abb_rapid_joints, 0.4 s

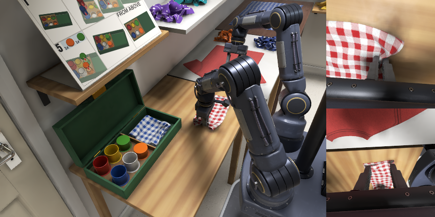R joints -11 20 -57 87 21 87 -138, 385 -392 120, 0 44 -90, -100 -1 -1, 38. L joints -42 40 -6 101 -12 49 48, 388 -49 13, 1 -8 -100, -4 100 -8, 7. Torso joints 331. Base. Camera 93 744 802, 42 -65 -64, -87 -49 -8
T_ROB_R: MoveAbsJ [-10.9,19.9,-57.5,86.9,20.8,86.6,-138.4], vmax, fine, tool0;
T_ROB_R: g_MoveTo 38.5;
T_ROB_L: MoveAbsJ [-42.1,39.8,-5.5,101.3,-12.1,48.8,48.4], vmax, fine, tool0;
T_ROB_L: g_MoveTo 7.4;
Set_torso [331.0];
Set_base [0.0,0.0,0.0];

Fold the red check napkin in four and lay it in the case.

T_ROB_R: MoveAbsJ [-11.0,19.9,-57.5,86.9,20.7,86.6,-138.3], vmax, fine, tool0;
T_ROB_L: MoveAbsJ [-44.6,40.0,-6.0,97.7,-12.3,54.7,50.4], vmax, fine, tool0;
T_ROB_L: g_MoveTo 4.1;
